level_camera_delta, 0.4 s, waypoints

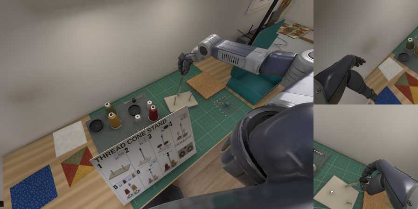R 149 500 586, 0 100 -1, -38 1 92, 19, tips 15 30 124, 24 64 125, 6 65 126, -10 41 60, -21 39 54. L -509 363 157, 0 100 0, 39 0 -92, 96, tips 15 12 123, 21 -106 124, 4 -106 125, -13 -107 122, -28 -104 102. Base. Head -23 54. Camera 733, 0 81 58, 100 0 0

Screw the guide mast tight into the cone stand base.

R500500500500570500485t502511497i499495499m500494498r500501497l500501498 L500500500 B500500500 E501500
